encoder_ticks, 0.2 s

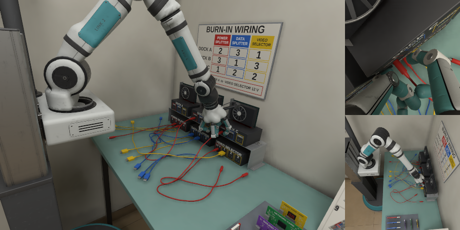R joints 21 31 115 48 10 118, 617 -181 921, 46 -5 -89, -88 7 -46, 39, tips 0 28 100, 23 -8 146, 16 22 108, -16 22 108, -23 -7 147. Torso joints 713. Base. Camera -43 -704 1305, 56 75 -36, 81 -58 6
2288,2404,3361,2592,2157,3390,39,0,28,100,23,-8,146,16,22,108,-16,22,108,-23,-7,147,713,0,0,2048

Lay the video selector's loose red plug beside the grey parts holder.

2292,2377,3382,2574,2163,3406,39,0,28,100,23,-8,146,16,22,108,-16,22,108,-23,-8,146,713,0,0,2048
